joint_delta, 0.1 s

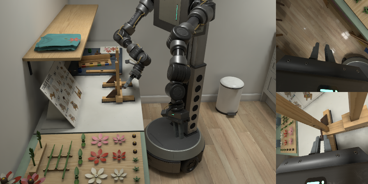R joints 47 4 -93 92 -12 -85 -40, 497 57 892, 71 5 -71, -37 -83 -42, 12. L joints 83 22 117 39 50 19 21, 579 683 955, 4 32 -95, 3 -95 -32, 20. Torso joints 870. Base. Camera 1242 1373 1734, -46 -73 -51, -85 53 1

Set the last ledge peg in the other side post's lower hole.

R501503504496499506498494 L499501501496500503501500 B500500500
